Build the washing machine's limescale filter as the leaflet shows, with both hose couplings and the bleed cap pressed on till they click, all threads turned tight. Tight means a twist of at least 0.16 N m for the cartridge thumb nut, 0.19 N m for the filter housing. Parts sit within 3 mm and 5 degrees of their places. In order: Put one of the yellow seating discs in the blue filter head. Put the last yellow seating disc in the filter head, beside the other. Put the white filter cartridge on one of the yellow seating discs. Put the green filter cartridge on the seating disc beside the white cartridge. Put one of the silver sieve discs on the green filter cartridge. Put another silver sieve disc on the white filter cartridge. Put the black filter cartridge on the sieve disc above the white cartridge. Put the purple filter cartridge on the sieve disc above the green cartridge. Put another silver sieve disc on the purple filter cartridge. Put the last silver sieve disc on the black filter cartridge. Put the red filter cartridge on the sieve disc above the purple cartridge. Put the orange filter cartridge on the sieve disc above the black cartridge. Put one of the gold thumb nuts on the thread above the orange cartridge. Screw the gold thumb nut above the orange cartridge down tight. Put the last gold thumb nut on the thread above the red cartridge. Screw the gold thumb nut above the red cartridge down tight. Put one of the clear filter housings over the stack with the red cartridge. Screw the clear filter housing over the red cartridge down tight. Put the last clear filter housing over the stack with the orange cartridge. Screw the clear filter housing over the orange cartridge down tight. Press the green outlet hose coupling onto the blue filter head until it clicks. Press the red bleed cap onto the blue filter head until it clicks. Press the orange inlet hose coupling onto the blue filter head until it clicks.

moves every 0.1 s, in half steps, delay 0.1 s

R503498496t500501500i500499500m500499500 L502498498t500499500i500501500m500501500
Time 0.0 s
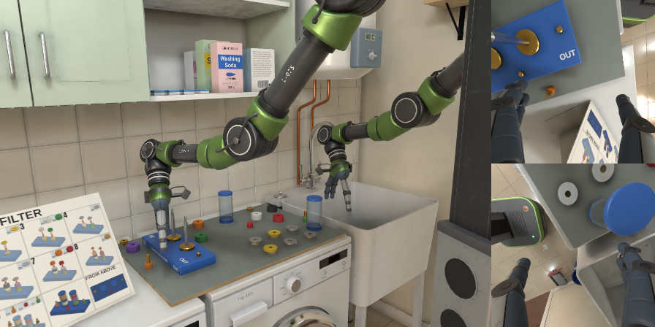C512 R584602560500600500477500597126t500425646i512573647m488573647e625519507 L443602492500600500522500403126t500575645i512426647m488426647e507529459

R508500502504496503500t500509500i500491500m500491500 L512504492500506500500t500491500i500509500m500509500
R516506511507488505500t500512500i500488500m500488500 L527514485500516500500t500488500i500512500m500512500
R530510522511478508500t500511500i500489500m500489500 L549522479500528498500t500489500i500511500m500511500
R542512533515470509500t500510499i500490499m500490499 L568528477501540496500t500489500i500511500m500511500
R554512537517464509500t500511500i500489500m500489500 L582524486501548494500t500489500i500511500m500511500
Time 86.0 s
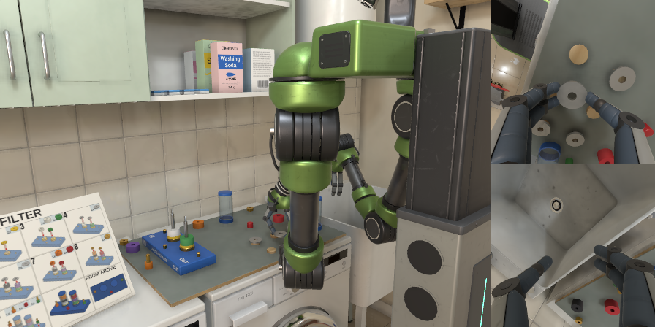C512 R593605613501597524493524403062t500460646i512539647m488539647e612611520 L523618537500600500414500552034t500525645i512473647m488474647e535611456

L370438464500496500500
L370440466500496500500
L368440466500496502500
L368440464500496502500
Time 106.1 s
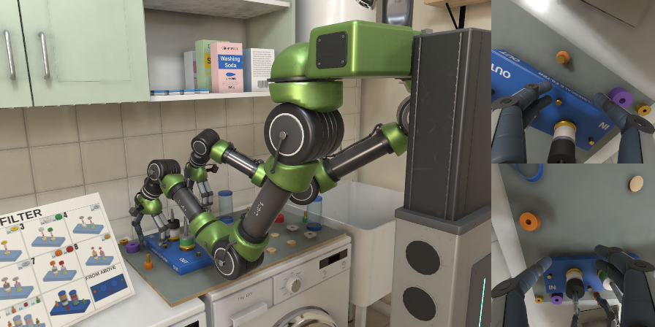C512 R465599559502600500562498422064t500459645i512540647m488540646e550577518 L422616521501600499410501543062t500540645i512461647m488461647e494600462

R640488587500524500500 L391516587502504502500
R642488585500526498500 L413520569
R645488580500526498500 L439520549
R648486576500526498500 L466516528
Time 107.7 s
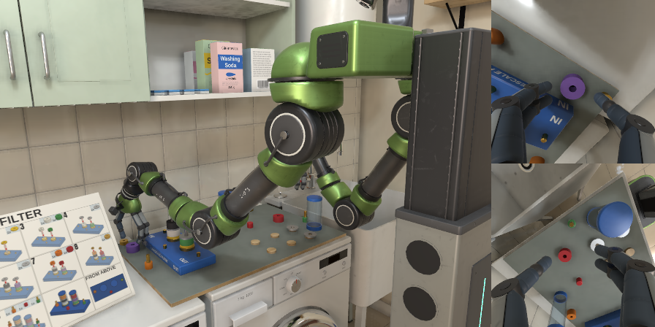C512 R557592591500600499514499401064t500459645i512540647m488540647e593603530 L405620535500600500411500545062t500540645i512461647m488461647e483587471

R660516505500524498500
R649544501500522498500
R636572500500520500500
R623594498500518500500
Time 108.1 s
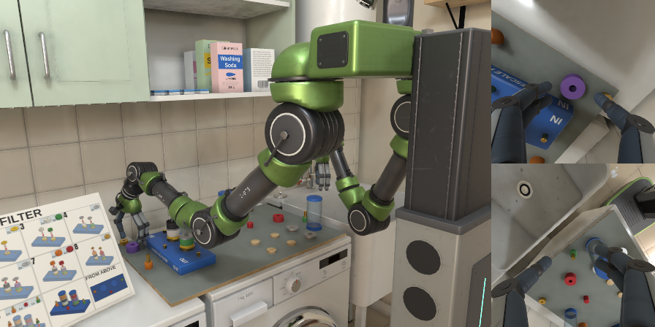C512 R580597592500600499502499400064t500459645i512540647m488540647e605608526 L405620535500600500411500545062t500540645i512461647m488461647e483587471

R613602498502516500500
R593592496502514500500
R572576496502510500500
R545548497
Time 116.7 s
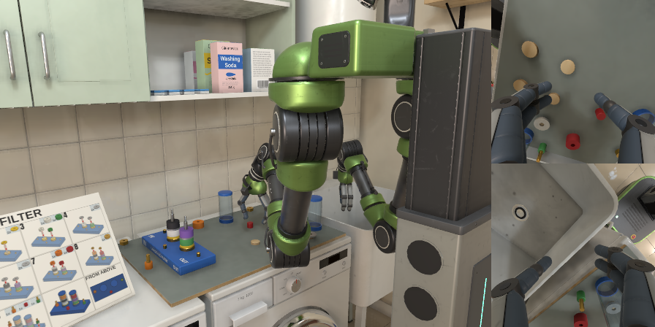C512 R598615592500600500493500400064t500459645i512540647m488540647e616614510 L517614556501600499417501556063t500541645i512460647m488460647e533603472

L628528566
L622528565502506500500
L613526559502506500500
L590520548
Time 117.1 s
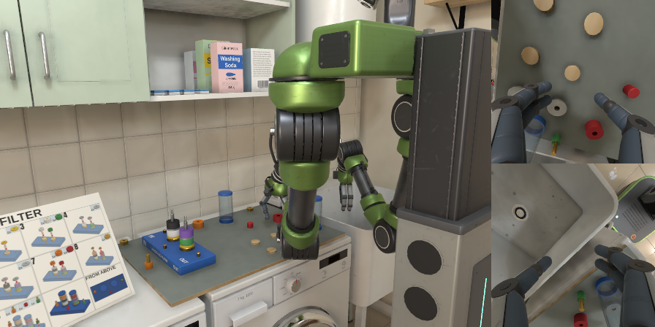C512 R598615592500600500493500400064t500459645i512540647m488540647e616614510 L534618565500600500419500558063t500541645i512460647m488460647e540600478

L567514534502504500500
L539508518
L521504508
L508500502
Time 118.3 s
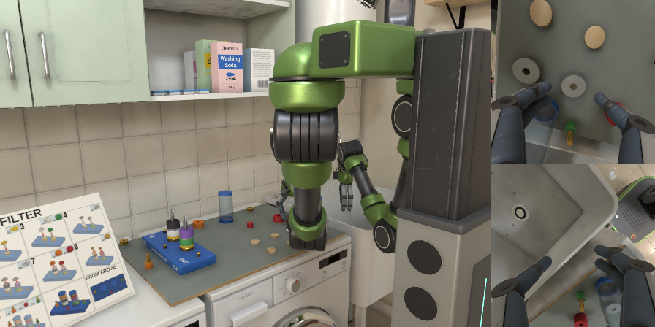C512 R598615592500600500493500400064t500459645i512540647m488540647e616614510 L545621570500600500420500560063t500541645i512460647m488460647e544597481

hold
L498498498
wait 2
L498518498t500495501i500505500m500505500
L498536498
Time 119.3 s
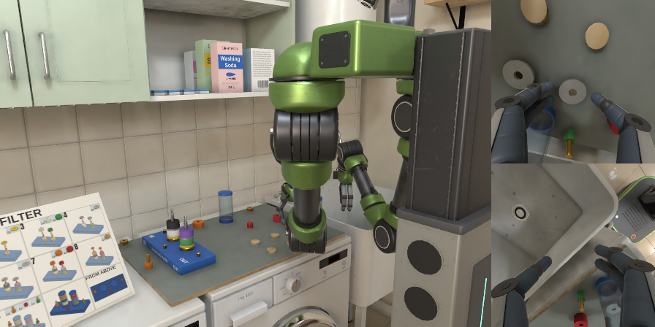C512 R598615592500600500493500400064t500459645i512540647m488540647e616614510 L544627570500600500420500560051t500534645i512466647m488466647e543599479

Lt500495500i500505500m500505500
Lt500495500i500505500m500505500
Lt500495500i500505500m500505500
Lt500495500i500505500m500505500
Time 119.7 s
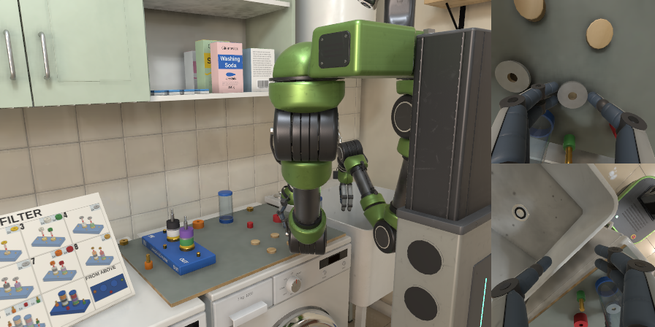C512 R598615592500600500493500400064t500459645i512540647m488540647e616614510 L545629570500600500420500560039t500528646i512472647m488472647e543599479

Lt500499500i500505500m500501500
Lt500495499i500504499m500504499
L498494498t500487495i500509497m500510497
L495488495t500478492i500515495m500516495
L478476486t500478492i500516495m500517495
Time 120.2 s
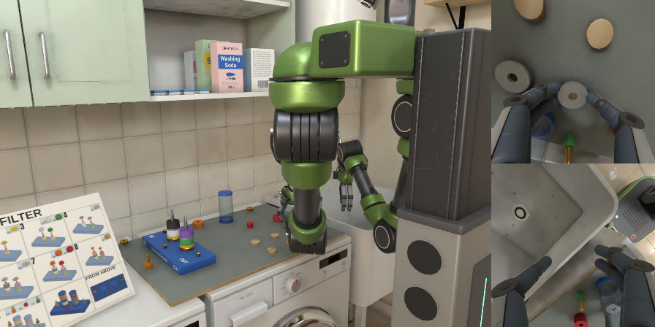C512 R598615592500600500493500400064t500459645i512540647m488540647e616614510 L544629570500600500420500560035t500526645i512474647m488473647e543599479

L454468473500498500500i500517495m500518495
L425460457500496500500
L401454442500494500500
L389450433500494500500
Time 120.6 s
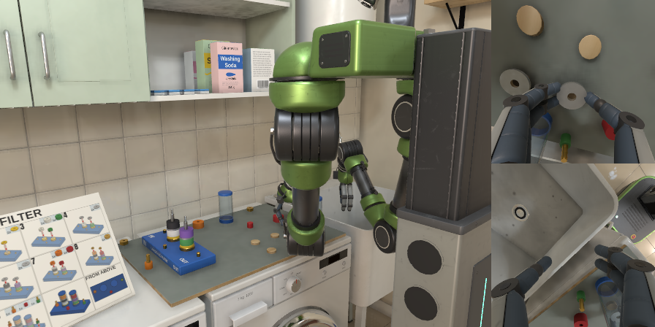C512 R598615592500600500493500400064t500459645i512540647m488540647e616614510 L538624567500600500419500559034t500525644i512475646m488473646e540601476

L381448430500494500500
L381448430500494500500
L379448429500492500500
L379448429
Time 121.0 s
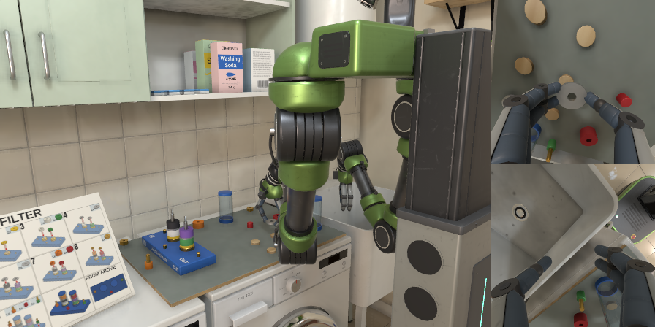C512 R598615592500600500493500400064t500459645i512540647m488540647e616614510 L520616557500600501418500557034t500525644i512475646m488473646e533604471

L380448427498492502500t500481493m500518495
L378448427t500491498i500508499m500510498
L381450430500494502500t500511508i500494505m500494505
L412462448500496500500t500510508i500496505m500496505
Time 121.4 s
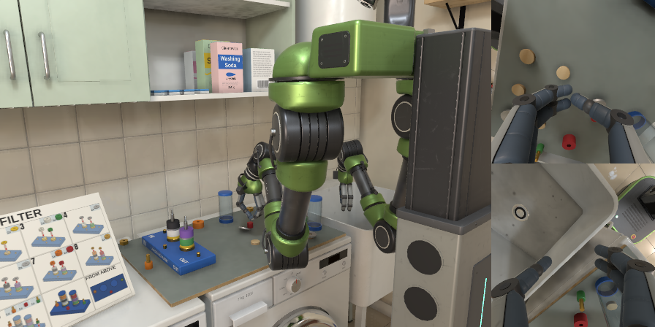C512 R598615592500600500493500400064t500459645i512540647m488540647e616614510 L501609547500600500416500553000t500503638i512492642m488492642e525605469

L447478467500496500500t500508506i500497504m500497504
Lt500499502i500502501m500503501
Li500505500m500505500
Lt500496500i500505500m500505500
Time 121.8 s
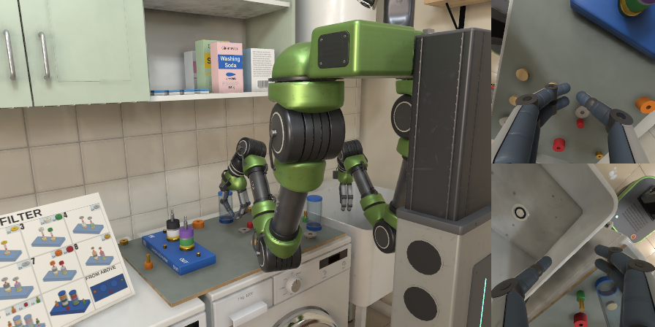C512 R598615592500600500493500400064t500459645i512540647m488540647e616614510 L492605542501600500415500552006t500512645i512488647m488489647e523605469

Lt500500501i500499500m500499500
R493484496504500501500 L504506513500504500500t500511500i500489500m500488500
R484462497510498500500 L507516536500508500500t500520500i500480500m500479500
R462434497520496500500 L515530570500514500500t500526499i500474500m500473500
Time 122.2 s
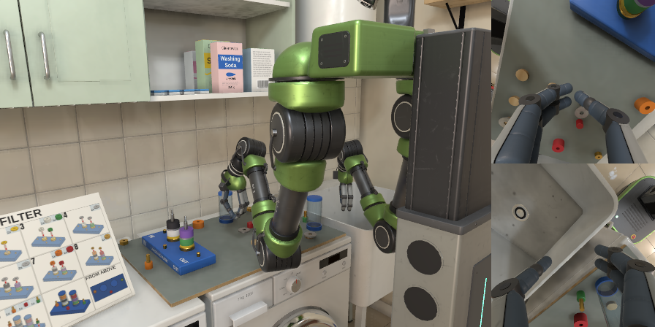C512 R597614592500600502493502400064t500459645i512540647m488540647e616614510 L492606544500600500415500553019t500519646i512483647m488483647e523605469

R442410497533494498500 L519542602500518500500t500520500i500479500
R422394495543492498500 L523550621502522500500
R410384492547490499500 L524552627502522500500
R401388487551488500500 L523546611502520500500
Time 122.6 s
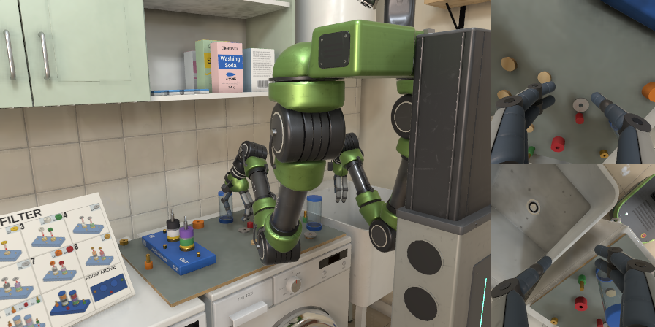C512 R589602592501598517496517402064t500459645i512540647m488540647e611613512 L495612558500600499420501560057t500538646i512463647m488463647e523601476

R392396477551486502500 L518536587502516500500
R386422457542484502500 L514522556
R384448434532480502500
R397478411510478502500
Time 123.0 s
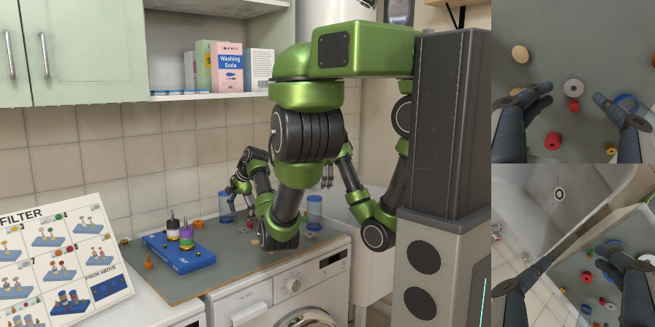C512 R573587590499591541503541409064t500459645i512540647m488540647e605613510 L498617571500600499425501566059t500538646i512462647m488462647e524597482

R419500392486478499500 L500500502502502500500
R447518388468482496500
R467530389456484493500
R482542395451486492500
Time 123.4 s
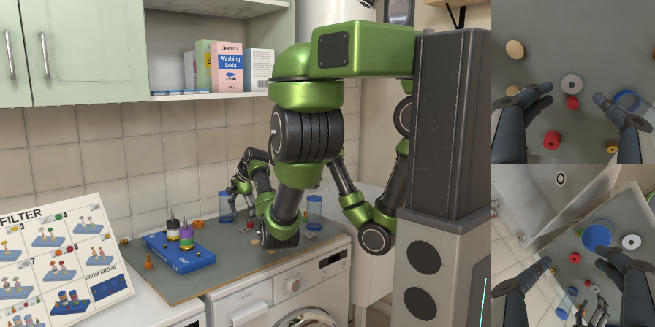C512 R560587574496593536513537408064t500459645i512540647m488540647e602613507 L498618572500600500426500567059t500538646i512462647m488462647e524597482

R493554401447488490500
R499578414453490491500
R499604431459492492500
R502626449471494494500
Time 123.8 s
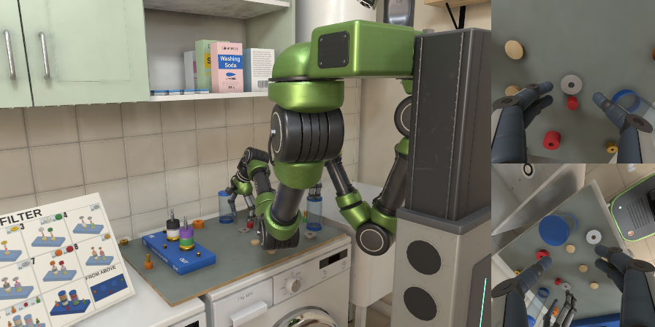C512 R558596560498599512520512403064t500459645i512540647m488540647e603613505 L498618572500600500426500567059t500538646i512462647m488462647e524597482

R502634468480496496500
R502620480
R500594488
R500560492
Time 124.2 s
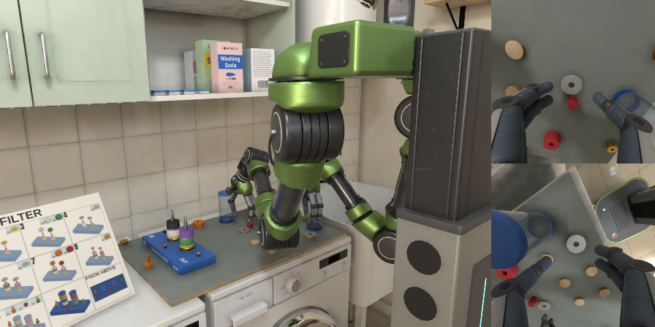C512 R558615555501600501522501402064t500459645i512540647m488540647e615616496 L498618572500600500426500567059t500538646i512462647m488462647e524597482

hold
hold
hold
hold
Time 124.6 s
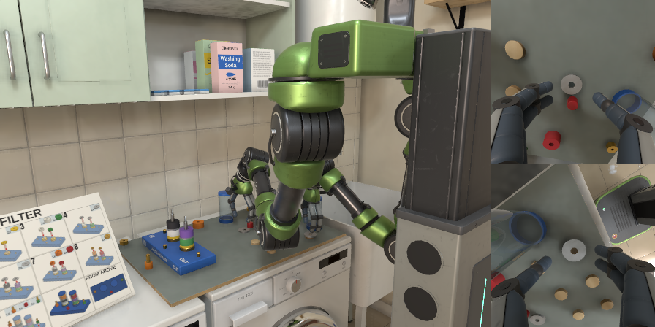C512 R558621554500600500522500403064t500459645i512540647m488540647e618616494 L498618572500600500426500567059t500538646i512462647m488462647e524597482

hold
Lt500501500i500499500m500499500
Lt500508502i500493502m500492502
Lt500520503i500480503m500480503
Lt500530501i500470501m500470501
Lt500528498i500471498m500472498
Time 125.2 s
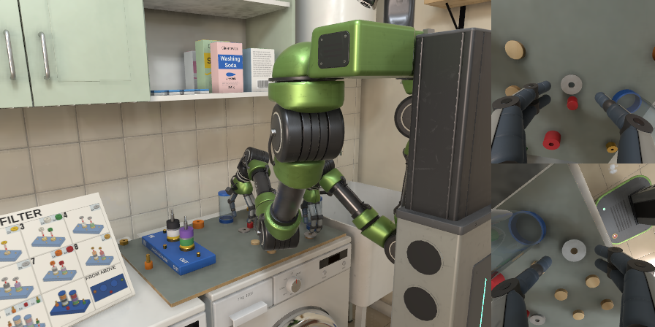C512 R558621554500600500522500403064t500459645i512540647m488540647e618616494 L498618572500600500426500567083t500550649i512451649m488450649e524597482

Lt500519497i500481497m500481497
hold
hold
hold
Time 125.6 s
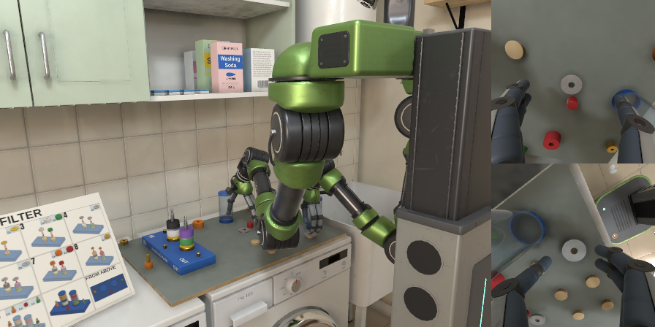C512 R558621554500600500522500403064t500459645i512540647m488540647e618616494 L498618572500600500426500567126t500575646i512427647m488426647e524597482

L500500498t500495500i500505500m500505500
Lt500488500i500511500m500512500
L500502498i500511500
Lt500490499i500510499m500510499
Lt500490499i500510499m500510499
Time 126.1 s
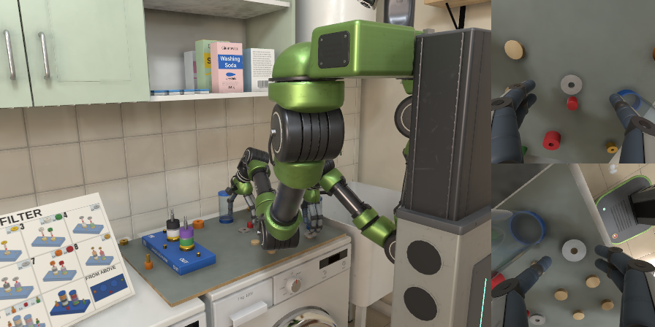C512 R558621554500600500522500403064t500459645i512540647m488540647e618616494 L498618572500600500426500567107t500563646i512439647m488439647e524597482

Lt500489500i500511500m500511500
Lt500489500i500512500m500512500
Lt500488499i500512498m500512498
L500500498t500489496i500511495m500512495
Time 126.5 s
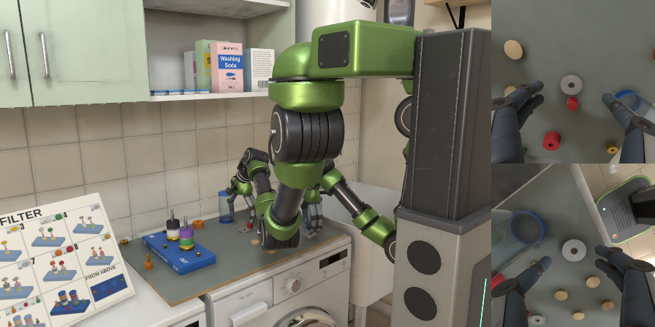C512 R558621554500600500522500403064t500459645i512540647m488540647e618616494 L498618572500600500426500567080t500550646i512452646m488452646e524597482

Lt500488491i500512489m500512489
Lt500493492i500506493m500506493
Lt500495493i500505493m500504493
Lt500496493i500503495m500503495
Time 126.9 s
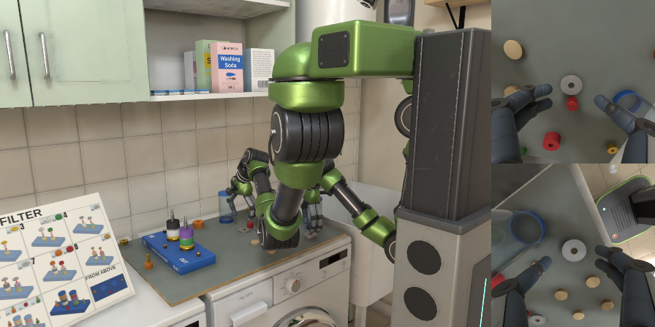C512 R558621554500600500522500403064t500459645i512540647m488540647e618616494 L498618572500600500426500567058t500538637i512463637m488463637e524597482

L501500496t500496500i500503499m500503499
Lt500498497i500501498m500501498
Lt500495499i500503499m500503499
L500500498t500500497i500500498m500500498
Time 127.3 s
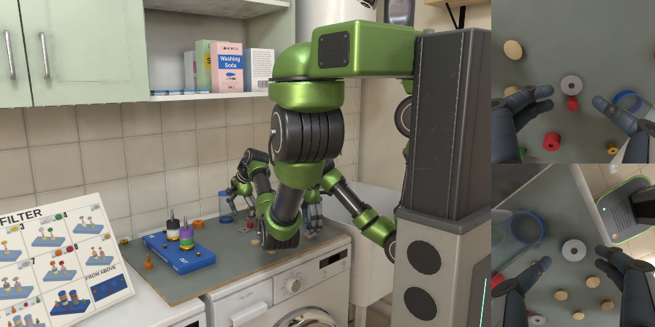C512 R558621554500600500522500403064t500459645i512540647m488540647e618616494 L498619572500600500426500567048t500533633i512467634m488467634e524597482

Lt500497499i500503499m500503499
L500506498t500502499i500499499m500499499
L500514498i500499500m500499500
L500520498
L500524498
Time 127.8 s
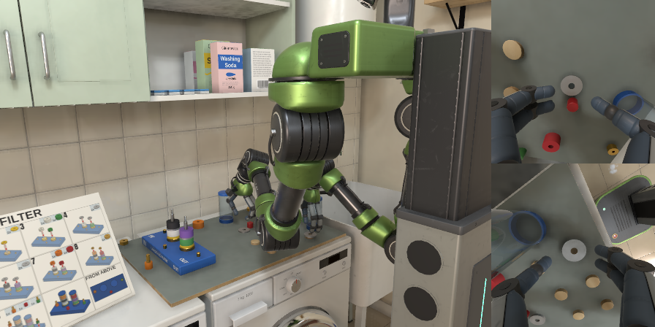C512 R558621554500600500522500403064t500459645i512540647m488540647e618616494 L498620572500600500426500567050t500534632i512467633m488467633e524597481

hold
hold
hold
L500500498
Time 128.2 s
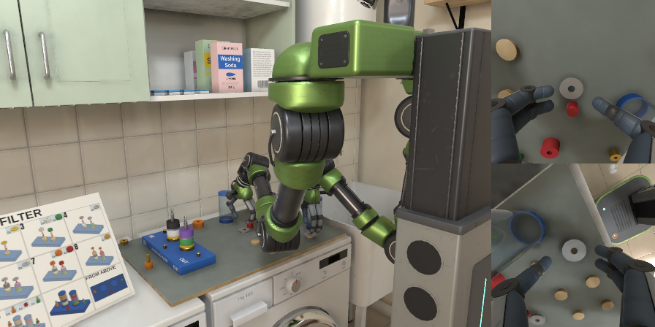C512 R558621554500600500522500403064t500459645i512540647m488540647e618616494 L498623572500600500426500567051t500535632i512467633m488467633e524598480

hold
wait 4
L504518499t500498500i500501500m500501500
L506538499t500493498i500505499m500504499
L508554500502500500500t500498500i500501500m500501500
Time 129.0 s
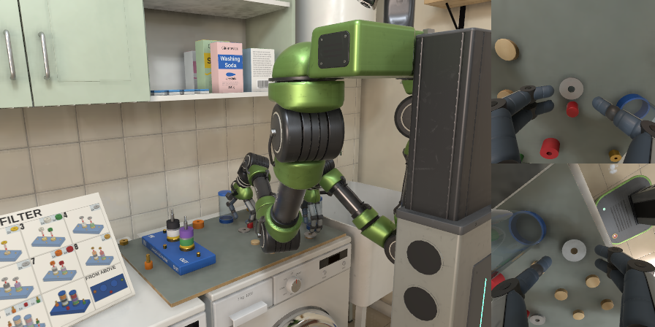C512 R558621554500600500522500403064t500459645i512540647m488540647e618616494 L498624572500600500426500567050t500534632i512467633m488467633e524598480

L508554500t500493497i500505498m500505498
L506544499502500502500t500489495i500508497m500508497
L505532497t500487493i500510496m500510496
L503520496t500505500i500498499m500498499
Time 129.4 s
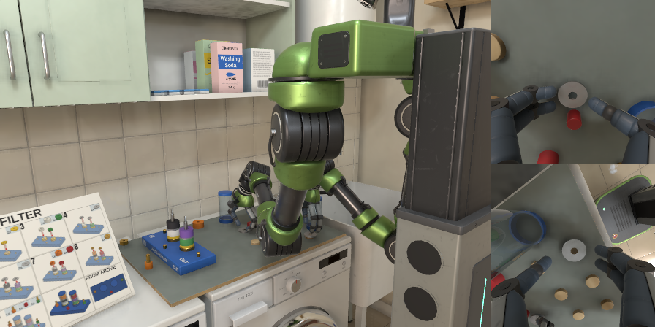C512 R558621554500600500522500403064t500459645i512540647m488540647e618616494 L499632572499600501426499567034t500524628i512473631m488473631e525600478

Li500494500
Li500490502m500493501
R500500500 Lt500507502i500491502
Lt500502500i500490503
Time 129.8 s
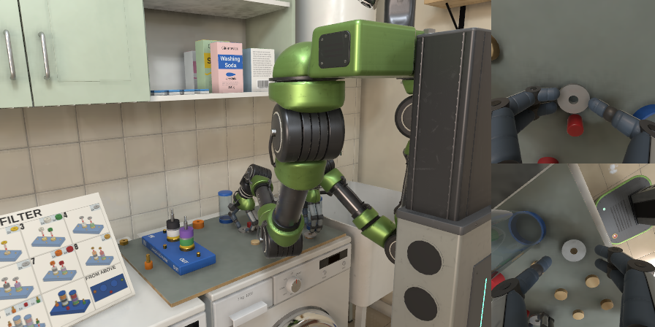C512 R558621554500600500522500403064t500459645i512540647m488540647e618616494 L499633572499600501426499567043t500531629i512472629m488470631e525600477

Li500497501
Lt500496500i500504500m500504500
Li500506500m500505500
hold
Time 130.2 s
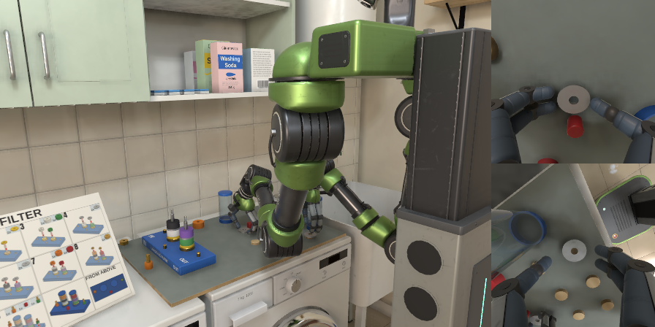C512 R558621554500600500522500403064t500459645i512540647m488540647e618616494 L499633572499600501426499567041t500529629i512469630m488472630e525600477

Lt500496500i500505500m500505500
Lt500496500i500505500m500505500
Li500505500
Lt500501500i500505500m500499500
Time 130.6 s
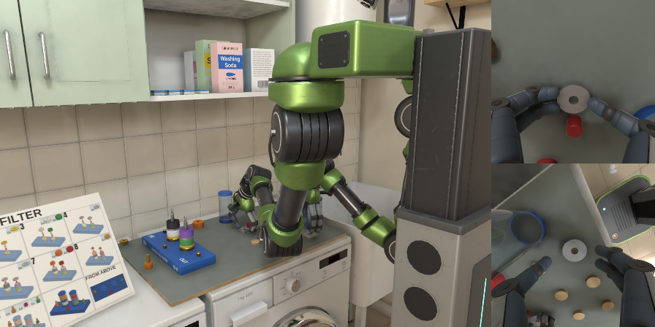C512 R558621554500600500522500403064t500459645i512540647m488540647e618616494 L499633572499600501426498567034t500528629i512476630m488476631e525600477

Lt500500501i500500501m500501500
Lt500497499i500501499m500502499
Lt500495499i500501499m500503499
hold
Lt500496499i500502499
hold
Lm500503499
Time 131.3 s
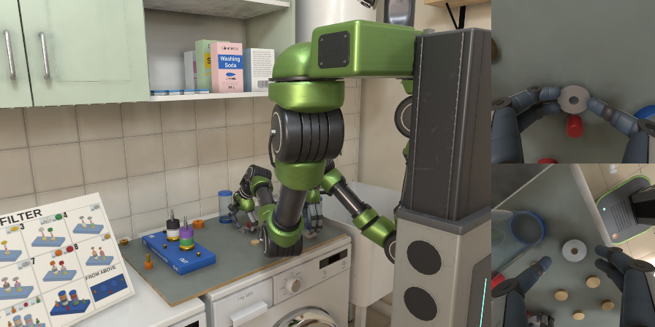C512 R558621554500600500522500403064t500459645i512540647m488540647e618616494 L499633572499600501426498567033t500527629i512476630m488476630e525600477

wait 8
L502498498
hold
L502496498
hold
L500496498
Li500502500
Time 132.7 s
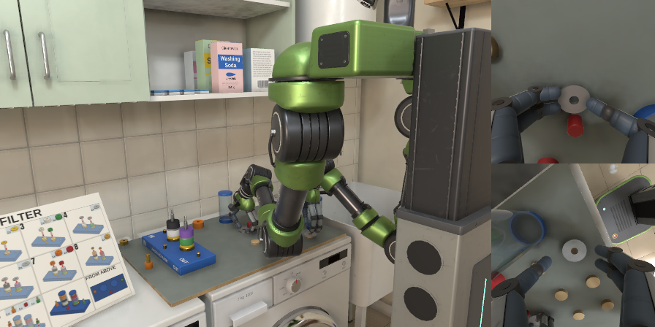C512 R558621554500600500522500403064t500459645i512540647m488540647e618616494 L499633572499600501426499567031t500525628i512477630m488477630e526600477

Lt500498500m500503500
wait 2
L500498498i500502499m500503499
L500496498
L500490498
L500486498
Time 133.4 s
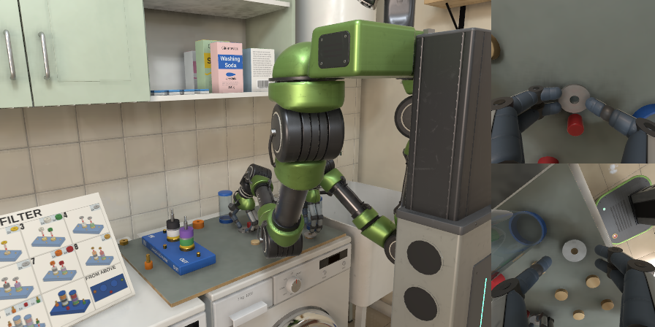C512 R558621554500600500522500403064t500459645i512540647m488540647e618616494 L499633572499600501426499567031t500525629i512477630m488477631e525600477

L500480498
L500476498
L500474498t500497499m500503499
L500472498i500501500
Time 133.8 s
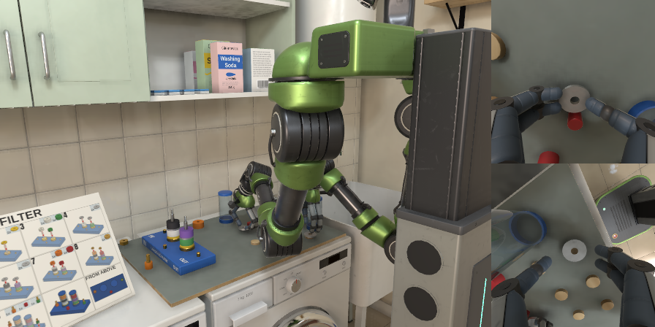C512 R558621554500600500522500403064t500459645i512540647m488540647e618616494 L499630572499600501426499567030t500525629i512478630m488478631e525599478

L500472498i500502500
L500474498
L500480498t500497499
Li500501500
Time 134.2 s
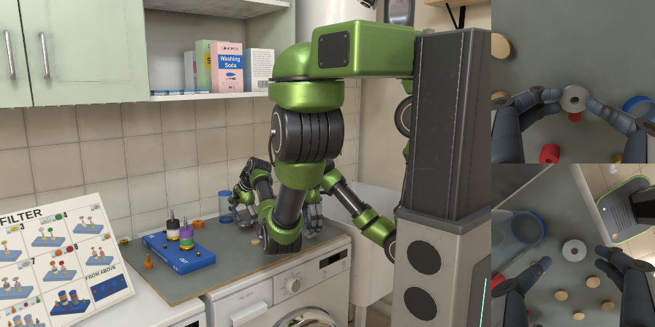C512 R558621554500600500522500403064t500459645i512540647m488540647e618616494 L499626572499600501426499567030t500525629i512478630m488478631e525599479

Lt500498499
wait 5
L502498498
hold
hold
L489488484500498500500
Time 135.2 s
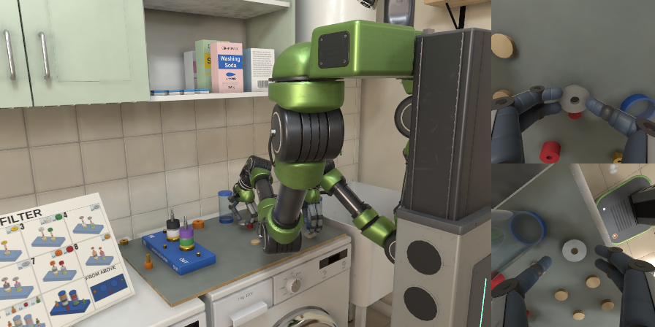C512 R558621554500600500522500403064t500459645i512540647m488540647e618616494 L500625572499600501426499567030t500525629i512478630m488478631e525599480

L474474468500496500500
L452458444500492500500
L436446422500488498500
L422438407500486498500
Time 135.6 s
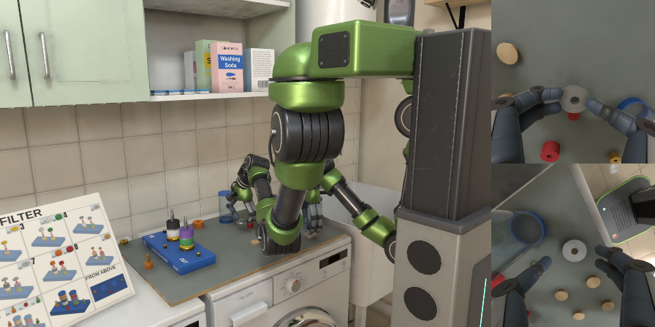C512 R558621554500600500522500403064t500459645i512540647m488540647e618616494 L495621568499600501424499565030t500525629i512478630m488478631e523600477

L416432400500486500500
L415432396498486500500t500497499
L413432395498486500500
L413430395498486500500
